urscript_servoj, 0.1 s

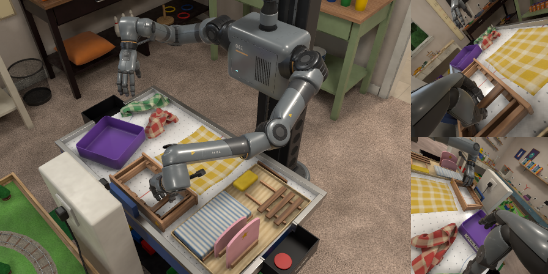R joints -3 64 27 132 86 -87 0, 451 -338 194, -1 1 -100, 83 56 0, 96, tips 17 -13 122, 29 106 123, 6 107 125, -18 107 121. L joints 65 24 -30 52 83 -91 -69, 675 93 66, 1 0 -100, 14 99 1, 16, tips 17 -31 123, 25 -64 124, 6 -62 124, -14 -59 121. Torso joints 511. Base. Camera 1115 752 1070, -50 -52 -69, -70 72 -4
servoj([-0.0453, 1.1255, 0.4677, 2.3028, 1.5022, -1.5215, -0.0068]) # right
rq_move(0) # right
set_thumb([0.017, -0.013, 0.122]) # right
set_index([0.029, 0.106, 0.123]) # right
set_middle([0.006, 0.107, 0.125]) # right
set_ring([-0.018, 0.107, 0.121]) # right
servoj([1.1315, 0.4218, -0.5206, 0.9055, 1.4529, -1.5870, -1.2127]) # left
rq_move(214) # left
set_thumb([0.017, -0.031, 0.123]) # left
set_index([0.025, -0.064, 0.124]) # left
set_middle([0.006, -0.062, 0.124]) # left
set_ring([-0.014, -0.059, 0.121]) # left
set_torso([0.511])
set_base([0.000, 0.000, 0.0000])

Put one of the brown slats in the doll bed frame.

set_index([0.029, 0.106, 0.124]) # right
servoj([1.1316, 0.4203, -0.5212, 0.9017, 1.4526, -1.5856, -1.2162]) # left
rq_move(253) # left
set_thumb([0.018, -0.043, 0.120]) # left
set_index([0.025, -0.058, 0.123]) # left
set_middle([0.006, -0.058, 0.123]) # left
set_ring([-0.014, -0.056, 0.120]) # left
set_base([0.000, 0.000, 0.0001])
